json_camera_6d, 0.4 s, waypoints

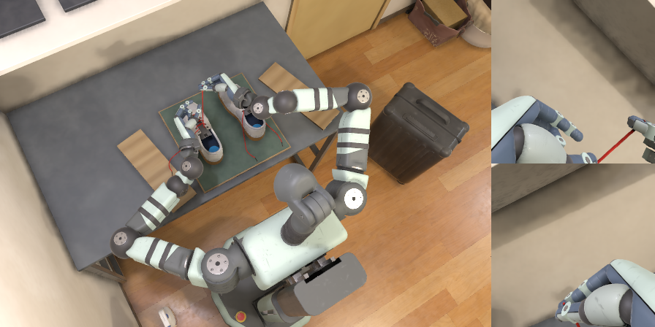R -132 -233 1281, -98 15 16, -9 -94 34, 0, tips 12 37 105, 14 43 106, 5 37 54, -8 36 48. L -161 -183 1324, 50 -84 21, 87 48 -13, 8, tips 12 -24 105, 13 -54 105, 6 -36 62, -8 -34 56. Base. Camera 2260, 6 -35 -94
{"right": {"position": [-0.132, -0.233, 1.281], "rotation": [-0.196, -0.322, -0.926, -0.085, -0.935, 0.343], "gripper": 0.000, "thumb": [0.012, 0.037, 0.105], "index": [0.014, 0.043, 0.106], "middle": [0.005, 0.037, 0.054], "ring": [-0.008, 0.036, 0.048]}, "left": {"position": [-0.161, -0.183, 1.324], "rotation": [-0.002, -0.249, -0.968, 0.866, 0.483, -0.126], "gripper": 0.008, "thumb": [0.012, -0.024, 0.105], "index": [0.013, -0.054, 0.105], "middle": [0.006, -0.036, 0.062], "ring": [-0.008, -0.034, 0.056]}, "base": [0.000, 0.000, 0.000]}

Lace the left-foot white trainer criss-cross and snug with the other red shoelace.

{"right": {"position": [-0.133, -0.233, 1.280], "rotation": [-0.197, -0.322, -0.926, -0.086, -0.935, 0.343], "gripper": 0.000, "thumb": [0.013, 0.047, 0.101], "index": [0.015, 0.034, 0.102], "middle": [0.005, 0.037, 0.054], "ring": [-0.008, 0.036, 0.048]}, "left": {"position": [-0.157, -0.190, 1.324], "rotation": [0.000, -0.251, -0.968, 0.868, 0.481, -0.125], "gripper": 0.008, "thumb": [0.012, -0.024, 0.105], "index": [0.013, -0.054, 0.106], "middle": [0.005, -0.036, 0.062], "ring": [-0.008, -0.033, 0.055]}, "base": [0.000, 0.000, 0.000]}
